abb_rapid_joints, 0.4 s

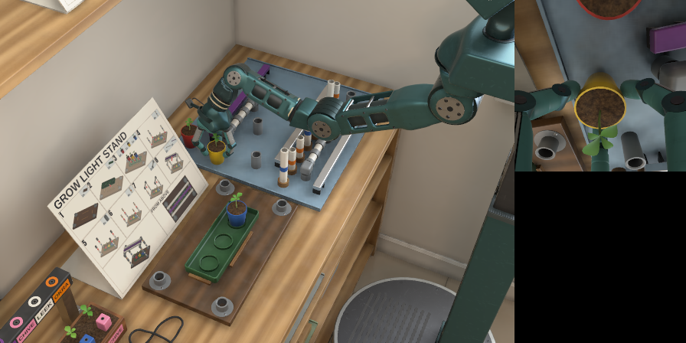R joints -1 52 56 30 -80 133, 675 64 57, 0 0 -100, -63 -77 0, 49, tips 0 -33 153, 29 17 153, -28 16 153. Torso joints 611. Base. Camera -64 1197 1327, 33 -62 -71, -88 -47 0
MoveAbsJ [-0.9,51.9,55.7,29.9,-80.4,132.5], vmax, fine, tool0;
g_MoveTo 49.0;
Set_thumb [0.0,-32.7,153.1];
Set_index [28.6,16.5,153.2];
Set_middle [-28.3,16.4,153.3];
Set_torso [611.4];
Set_base [0.0,0.0,0.0];

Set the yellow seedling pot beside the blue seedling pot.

MoveAbsJ [-0.9,52.1,56.6,29.8,-81.4,133.1], vmax, fine, tool0;
g_MoveTo 32.8;
Set_thumb [0.0,-25.7,150.0];
Set_index [19.6,11.5,149.3];
Set_middle [-18.3,10.4,149.3];
